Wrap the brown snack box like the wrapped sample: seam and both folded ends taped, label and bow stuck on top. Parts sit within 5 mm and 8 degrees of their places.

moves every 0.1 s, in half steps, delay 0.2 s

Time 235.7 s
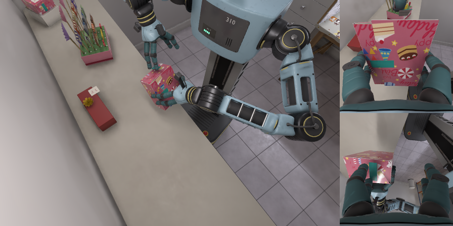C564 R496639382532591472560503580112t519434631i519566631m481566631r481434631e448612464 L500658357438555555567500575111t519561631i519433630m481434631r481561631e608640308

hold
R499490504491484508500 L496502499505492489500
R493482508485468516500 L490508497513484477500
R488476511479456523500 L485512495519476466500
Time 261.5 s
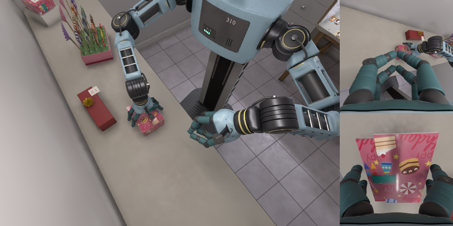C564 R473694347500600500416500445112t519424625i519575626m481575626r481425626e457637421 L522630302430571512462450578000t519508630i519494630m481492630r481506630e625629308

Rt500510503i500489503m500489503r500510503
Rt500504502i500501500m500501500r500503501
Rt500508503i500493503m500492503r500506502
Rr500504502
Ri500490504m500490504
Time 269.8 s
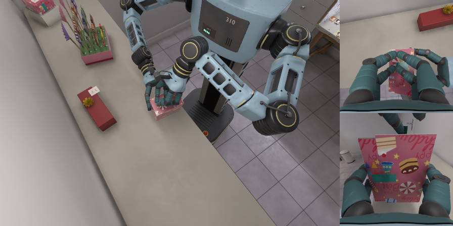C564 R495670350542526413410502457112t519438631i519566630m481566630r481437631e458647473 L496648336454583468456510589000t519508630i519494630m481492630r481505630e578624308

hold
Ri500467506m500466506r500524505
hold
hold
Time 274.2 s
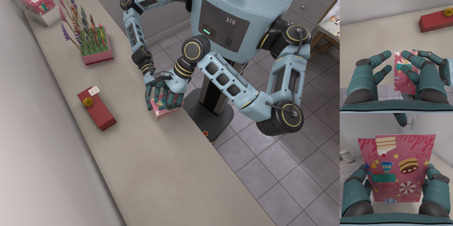C564 R495670350542526413410502457112t519437631i519565631m481565631r481436631e458647473 L497644333455583468456510589020t519518631i519482631m481482631r481519631e580622308

L498522508
L500522506
L501516504
L503512503
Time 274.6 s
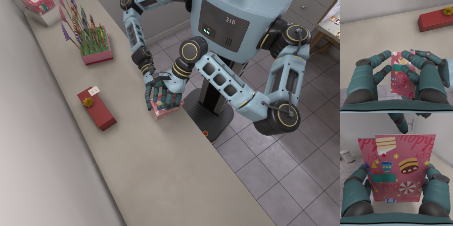C564 R495670350542525413410502457112t519437631i519565631m481565631r481436631e458647473 L495647335455583469456510589020t519518631i519482631m481482631r481519631e579624308

hold
L504506501r500504502
Lr500506503
Lr500507503
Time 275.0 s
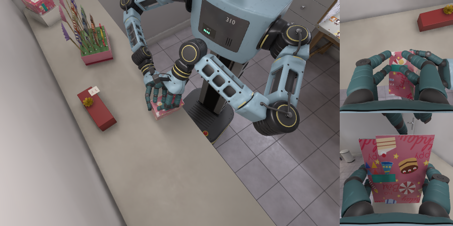C564 R495670350542526413410502457112t519437631i519565631m481565631r481436631e458647473 L495648335454583469456509589020t519518631i519482631m481482631r481514629e579625308

Lr500509503
Lr500510504
Lr500511504
Ri500469505m500465505
L502498499r500512504
L506488495r500513504
L507480492r500514504
L508474488
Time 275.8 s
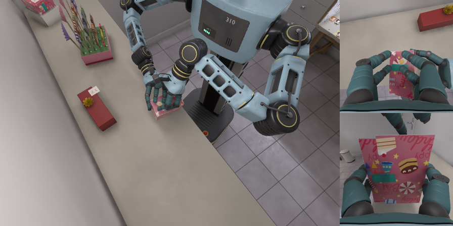C564 R495670350542526413410502457112t519437631i519565631m481565631r481436631e458647473 L495648335455584469456509589020t519518631i519482631m481482631r481515630e579624308

L513482479r500510502
L522498463r500503500
L522514461r500494498
L518524474r500492498
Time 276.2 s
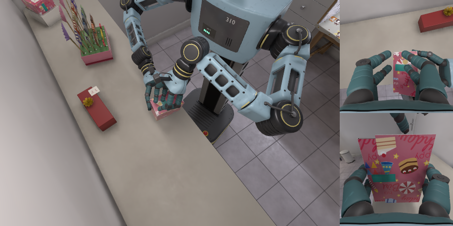C564 R495670350542525413410502457112t519437631i519565631m481565631r481436631e458647473 L496645332455584469456509589020t519518631i519482631m481482631r481527634e580623308

L509526490r500493498
L502524501
L501520504
L501516504r500499500
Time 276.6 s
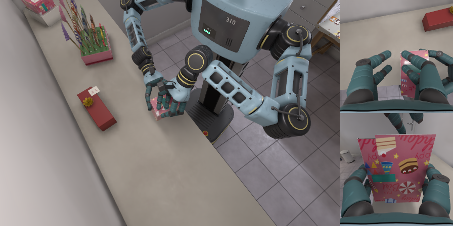C564 R495670350542526413410502457112t519437631i519565631m481565631r481436631e458647473 L499649328454583469456509589020t519518631i519482631m481482631r481520632e585625306

hold
hold
hold
Lr500504501
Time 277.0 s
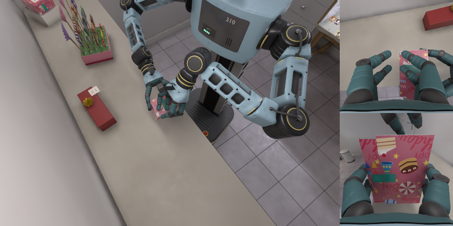C564 R495670350542526413410502457112t519437631i519565631m481565631r481436631e458647473 L498651328454583469456509589020t519518631i519482631m481482631r481515630e586626306

Lr500505501
Lr500506502
Lr500507502
hold
L504500501r500508502
L504492499r500509503
L506480495r500509503
L507470492r500509503
L508462488501500502500t500506500i500494500m500494500r500514501
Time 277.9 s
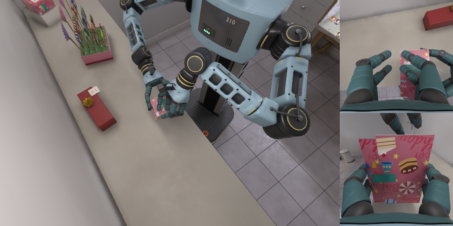C564 R495670350542526413410502457112t519437631i519565631m481565631r481436631e458647473 L499650328455584469456509589020t519518631i519482631m481482631r481516630e586626306

L509450484510500507500t500510500i500490500m500490500r500512499
L510438482522500511500t500505500i500495500m500495500r500502499
L509432484533500516500t500513500i500486500m500486500r500509499
L508434488537500517500t500513500i500487500m500487500r500508499
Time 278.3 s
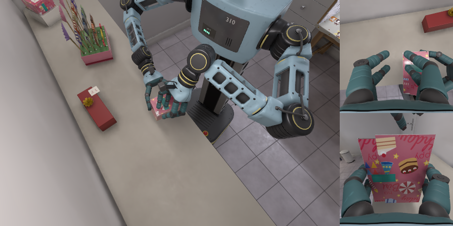C564 R495670350542526413410502457112t519437631i519565631m481565631r481436631e458647473 L499644326453583471456506590032t519525631i519476631m481476631r481529632e587624306

L506454493529500515500
hold
hold
Lr500501500
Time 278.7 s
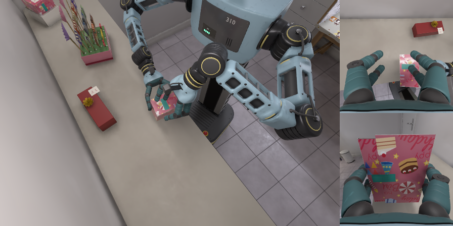C564 R495670350542526413410502457112t519437631i519565631m481565631r481436631e458647473 L500635324446583487457486589057t519537631i519464631m481464631r481537631e592623305

L502498501
hold
L501508504
L498526512
L496544522498500499500
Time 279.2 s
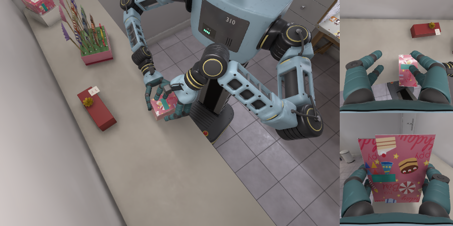C564 R495670350542526413410502457112t519437631i519565631m481565631r481436631e458647473 L500634324445583488457484589059t519538631i519463631m481462631r481538631e593623304

L494554525
L495556524
L496552520
L498544514
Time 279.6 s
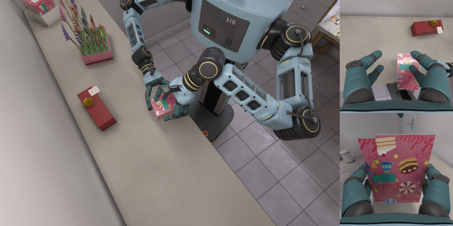C564 R495670350542526413410502457112t519437631i519565631m481565631r481436631e458647473 L499641327445583487457485589059t519538631i519463631m481462631r481538631e593626305

L498532512
L500524508
L500520508
L500516506
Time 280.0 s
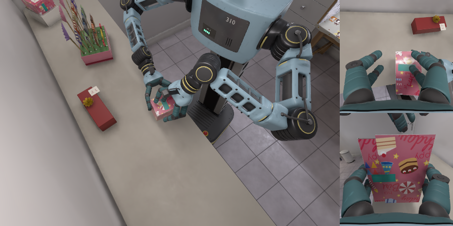C564 R495670350542526413410502457112t519437631i519565631m481565631r481436631e458647473 L498648329445583487457485589059t519538631i519463631m481462631r481538631e593629305

hold
hold
L503506503498500499500r500503501
Lr500504501
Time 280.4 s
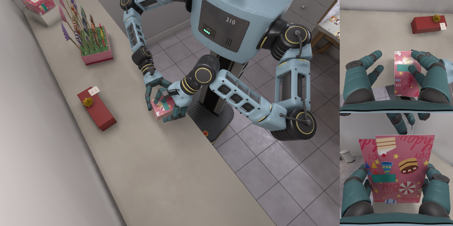C564 R495671351542526413410502457112t519437631i519565631m481565631r481436631e458647473 L498650330445583487457485589059t519538631i519463631m481462631r481536630e593630306

Lr500505501
hold
Lr500506502
L502504501
L502496499
L506488495r500507501
Rt500524504i500470505 L507480492
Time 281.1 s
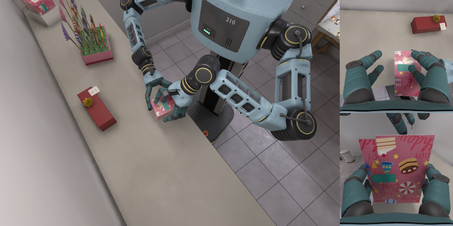C564 R495671351542526413410502457112t519437631i519565631m481565631r481436631e458647473 L498650330445582487457485589059t519538631i519463631m481462631r481536631e593630305

L510478486
L517490470r500501500
L523508459r500497499
L520522466
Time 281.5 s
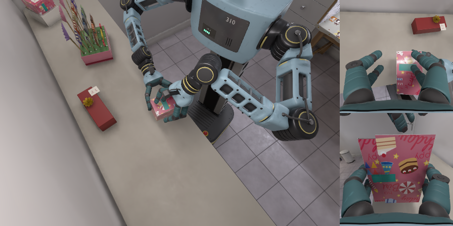C564 R495670350542526413410502457112t519437631i519565631m481565631r481436631e458647473 L499647328445583487457485589059t519538631i519463631m481462631r481542632e594629305

L512526481r500497499
L505528497
L501526504
L500518506
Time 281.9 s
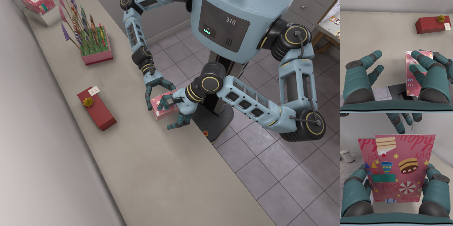C564 R495670350542526413410502457112t519437631i519565631m481565631r481436631e458647473 L501650323445583487457485589059t519538631i519463631m481462631r481539631e599630305

hold
hold
hold
Lr500503501
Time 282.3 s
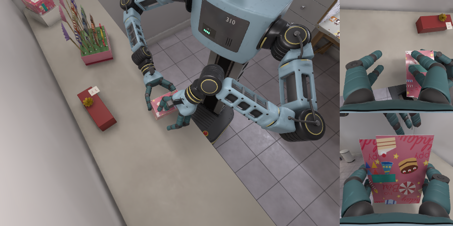C564 R495671351542526413410502457112t518437631i519565631m481565631r481436631e458647473 L501653323445583487457485589059t519538631i519463631m481462631r481536630e600631305

hold
Lr500504501
hold
L502498501r500505501
L504486499
L506476495r500505501
L507468492
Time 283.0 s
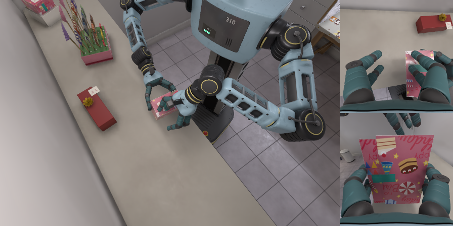C564 R495670351542527413410502457111t518437631i519565631m481565631r481436631e458647473 L501652323445583487457485589059t519538631i519463631m481462631r481537631e600631305

L508454488
L508436486r500499500
L508436488r500498499
L504454493
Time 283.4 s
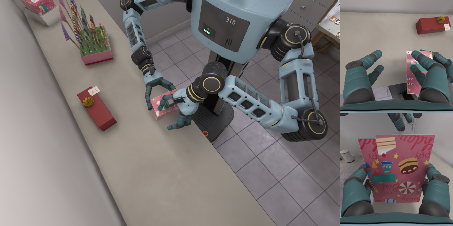C564 R495670350542526413410502457112t519437631i519565631m481565631r481436631e458647473 L502647322445583487457485589059t519538631i519463631m481462631r481541632e600629305

L502478499
Lr500499500
hold
hold
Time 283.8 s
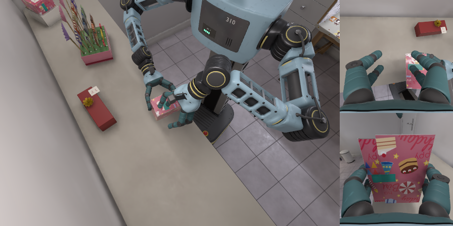C564 R495670350542526413410502457112t519437631i519565631m481565631r481436631e458647473 L503640320445583487457485589059t519538631i519463631m481462631r481539631e599626304

R500482500512498508500 L514478488502500494500t500512500i500487500m500488500r500512500
R494468498525498516500 L525460472502500486500t500520500i500479500m500480500r500520500
R478464496538498526500 L546454451504500480500i500481500m500481500
R462472493545500530500i499471505 L564464438506502475500
R449488489552498534500 L583484425507502471500
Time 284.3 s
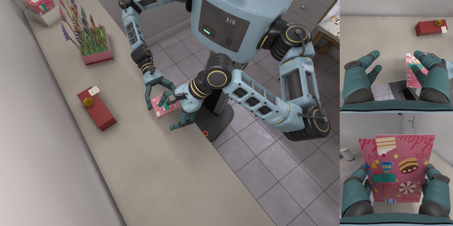C564 R495668350542531415410501456112t519437631i519565631m481565631r481436631e456644472 L504638319448584487456486589078t519548632i519454632m481454632r481546632e599624304

R441504487558496536500e475472417 L596500416507502469500
R439520486563496540500e478472399 L606514411506502464500
R441532487567494541500 L613524408507502462500
R448542486567494541500 L613530408507502462500
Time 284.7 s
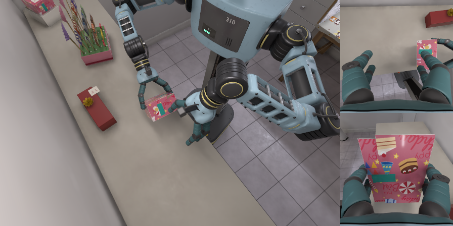C564 R489666349536556426411498455112t519437631i519565631m481565631r481436631e451639463 L514634309459591490455489589099t519558631i519443631m481443632r481558631e604620304

R453546488566492538500 L610532412508502465500e544486505
R464548489562492535500 L602528418508502467500e538480505
R473548492557492532500 L594524424507502469500e530474503
R485548495550494528500e517488428 L585518433504500472500e522474504
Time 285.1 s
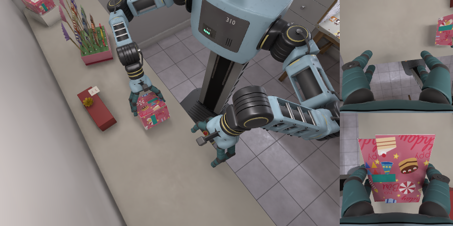C564 R478674347521588458413496450112t519437631i519565631m481565631r481436631e450635444 L534639292480598496455495589099t519558631i519442631m481442631r481558631e613619304

R490546497543494523500e528496412 L572512442503500476500e513474504
R496530499530496517500e523496438 L549506462503500484500e505482504
R500516500 Le498490499
hold
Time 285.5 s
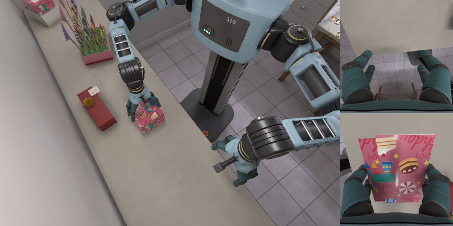C564 R473682346507599487416498446112t519437631i519565631m481565631r481436631e453632428 L548642280496600500456498590099t519558631i519442631m481442631r481558631e618615305

L503498503499500498500
hold
hold
hold
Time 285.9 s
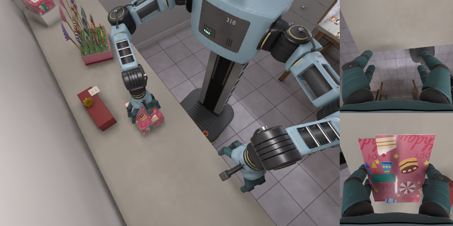C564 R473684346502600494416499445112t519437631i519565631m481565631r481436631e454632424 L552643277499600501456499590099t519558631i519442631m481442631r481558631e618614305

L499498504
R499498504 L498498506
hold
hold
L499498504
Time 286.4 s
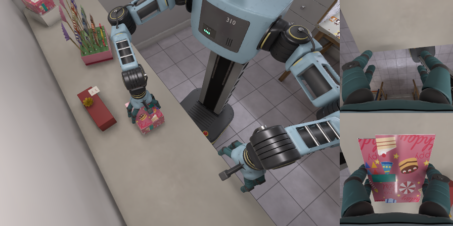C564 R473684346502600494416499445112t519437631i519565631m481565631r481436631e454632424 L552643277500600500456500590099t519558631i519442631m481442631r481558631e618614305

hold
hold
R499522502
R499544502
R499552502502500501500
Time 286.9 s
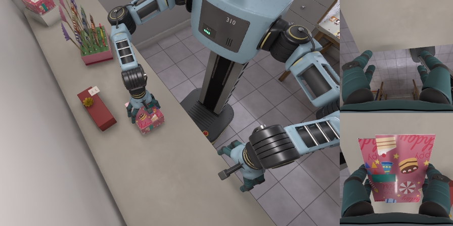C564 R473684346502600494416499445112t519437631i519565631m481565631r481436631e454632424 L551643277500600500456500590099t519558631i519442631m481442631r481558631e618614305

R499542502
R499526504
R501514504
R501506504
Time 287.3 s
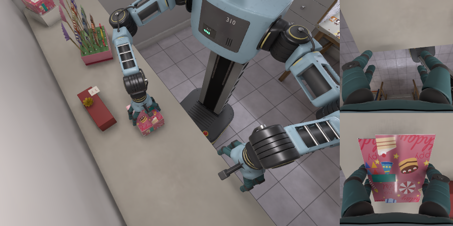C564 R473692346502600495416499445112t519437631i519565631m481565631r481436631e455635424 L551643277500600500456500590099t519558631i519442631m481442631r481558631e618614305

hold
hold
hold
R499502502t500517504i500480505m500476505r500517504
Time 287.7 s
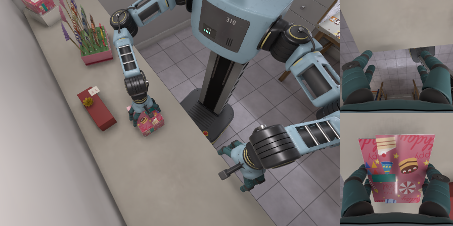C564 R473693346501600495416498445112t519437631i519565631m481565631r481436631e456636424 L551643278500600500456500590099t519558631i519442631m481442631r481558631e618614305

Rt500505502i500494502m500493503r500505502
Rt500499500i500501500m500501500r500499500
Rt500497500i500503499m500503499r500497499
Rt500495498i500505498m500504498r500495498
Rt500490495i500509494m500509495r500490495
Rt500490494i500508495r500490494
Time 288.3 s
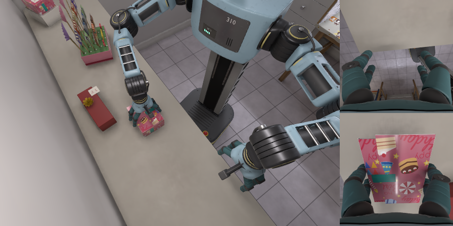C564 R473694346501600495416499445112t519434630i519568630m481569629r481433630e456636424 L551643278500600500456500590099t519558631i519442631m481442631r481558631e618614305

Rt500495497i500504498m500504498r500495497
R501494504
R501484504i500499501m500499501r500501501
R499468502t500501501
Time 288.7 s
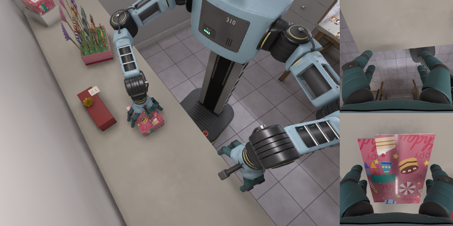C564 R473694346502600495416499445112t519425625i519575626m481576626r481425625e456636424 L551643278500600500456500590099t519558631i519442631m481442631r481558631e618614305

R499444502
R499432502i500499500m500499500
R501444504
hold
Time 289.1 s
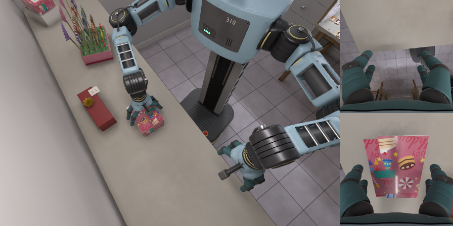C564 R473688346502600495416499445112t519426626i519575626m481575627r481426626e455634424 L551643277500600500456500590099t519558631i519442631m481442631r481558631e618614305

hold
hold
hold
hold
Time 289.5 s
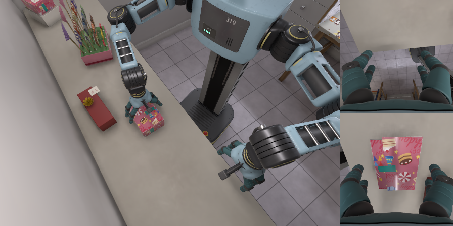C564 R473683346502600495416499445112t519426626i519574626m481574626r481426626e454631424 L551643278500600500456500590099t519558631i519442631m481442631r481558631e618614305

Rt500502501i500499501m500499501r500502501
Rt500504502i500496502m500496502r500504502
Rt500507504i500494504m500494504r500507504
Rt500507504i500493504m500493504r500507504
hold
Rt500502501
hold
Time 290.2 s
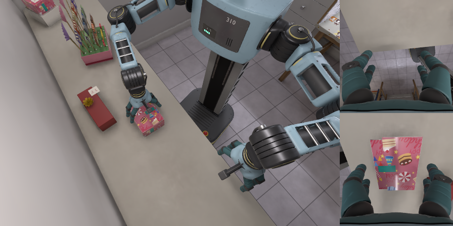C564 R473683346502600495416499445112t519432630i519569629m481569629r481431629e454631424 L551643278500600500456500590099t519558631i519442631m481442631r481558631e618614305

hold
R487474509499498502500t500507500i500492500m500492500r500508500
R470452518498498506500t500512500i500488500m500488500r500512500
R447438532498498508500t500512500i500488500m500488500r500512500
R428442545497498510500t500511500i500489500m500489500r500511500
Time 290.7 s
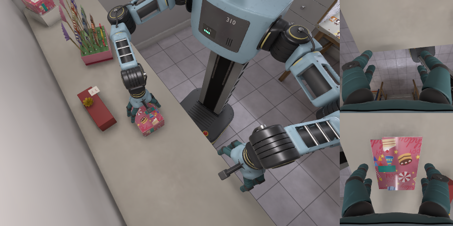C564 R472682346502600495416499445112t519435631i519565631m481565631r481435631e454631424 L551643277500600500456500590099t519558631i519442631m481442631r481558631e618614305

R406452555498496512500t500511500i500489500m500489500r500511500
R391462565498496512500t500512500i500488500m500489500r500511500
R374472573498496514500t500511500i500489500m500489500r500511500
R366480579497496516500t500511500i500489500m500489500r500511500
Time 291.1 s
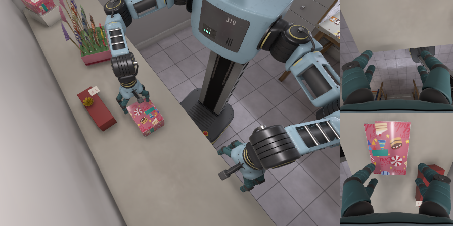C564 R462673352497600493418494444084t519450631i519551631m481551631r481449631e451626431 L551643278500600500456500590099t519558631i519442631m481442631r481558631e618614305

R361490582499496516500t500505500i500490500m500490500r500511500
R359498581499496516500t500505500i500495500m500496500r500504500
R363506580499496516500i500496500m500496500r500504500
R371516576499496516500t500506499i500493499m500493499r500507499
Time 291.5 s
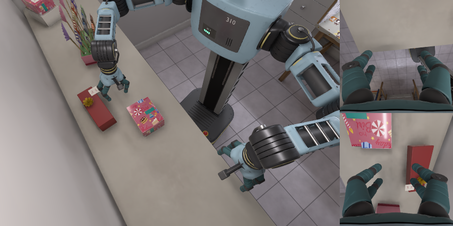C564 R440669364489599492420486442059t519463631i519538631m481538631r481461631e447624445 L551643278500600500456500590099t519558631i519442631m481442631r481558631e618614305

R386526568500498515500t500501500i500498500m500497500r500502500
R401536560500498513500t500507499i500489498m500489498r500511498
R421550547498498512500t500499500i500502500m500501500r500499500
R441558537499498510500i500502500
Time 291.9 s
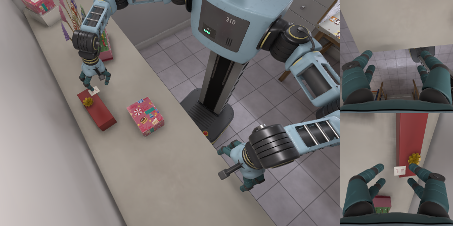C564 R419671376481598491423480440049t519467631i519532631m481533631r481467631e447623456 L551642278500600500456500590099t519558631i519442631m481442631r481558631e618614305

R464548523500498508500
hold
hold
hold
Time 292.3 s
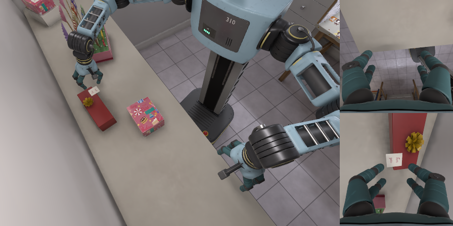C564 R407680383476597491424476439050t519467631i519533631m481533631r481467631e448625460 L551642278500600500456500590099t519558631i519442631m481442631r481558631e618614305

hold
hold
hold
R502524501
R502548501498500501500
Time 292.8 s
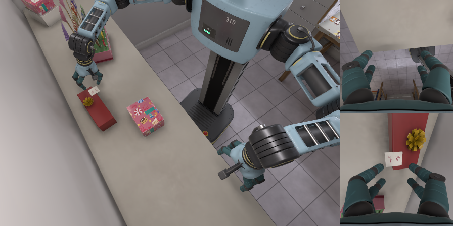C564 R406681383475596491425475439051t519467631i519533631m481533631r481467631e448625460 L551642278500600500456500590099t519558631i519442631m481442631r481558631e618614305

R502558501
R500548500i500499500m500499500r500501500
R499530498t500504499i500494499m500494499r500506499
R497514497t500504500i500496500m500496500r500504500
